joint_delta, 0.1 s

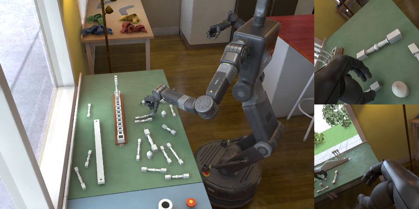R joints 0 52 17 105 111 -76 13, 371 -293 1077, -22 84 -50, 97 25 0, 24, tips 15 27 124, 24 66 125, 6 66 125, -10 40 66, -22 39 59. L joints -7 59 -6 100 69 -47 -26, 396 405 844, 4 6 -100, -86 51 0, 26, tips 15 -26 125, 24 -68 125, 6 -68 125, -10 -40 66, -22 -39 60. Torso joints 376. Base. Camera -414 1511 1893, 46 -66 -59, -82 -58 0

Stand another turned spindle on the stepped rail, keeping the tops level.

R500500500500500500500501t501499500i500500500m500500500r500500500l500500499 L503484486480494514480501t500500500i500500500m500500500r500500500l501501500 B500500500
